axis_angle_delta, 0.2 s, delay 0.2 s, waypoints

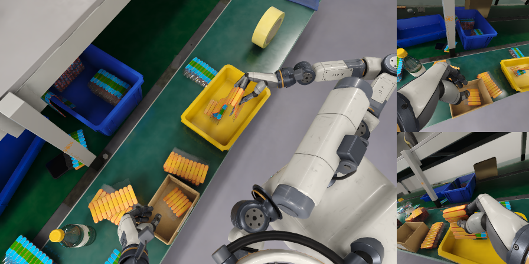R 359 -53 974, -11 87 -49, 95 23 19, 0, tips 15 40 124, 22 51 126, 4 54 125, -12 43 120, -27 49 109. L 222 379 1025, 6 -62 -79, -92 -33 19, 13, tips 15 -32 125, 21 -61 125, 4 -61 125, -13 -61 121, -27 -63 109. Camera 101 311 1796, 28 -21 -94, -61 -79 -1

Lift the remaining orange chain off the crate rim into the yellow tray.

right position: -3.1 -0.7 -5.2; rotation: -0.64 0.76 -0.04 6.6; thumb: 0.5 2.7 -1.3; index: -0.3 -2.1 -1.0; middle: 0.1 -0.9 -0.5; ring: 0.0 0.0 0.0; little: -0.1 0.0 0.0
left position: 0.0 0.0 -0.1; gripper: 1.4; thumb: 0.0 0.0 -0.1; index: 0.2 0.0 0.0; middle: -0.1 0.0 -0.1; ring: 0.0 0.0 0.0; little: 0.0 0.0 0.0
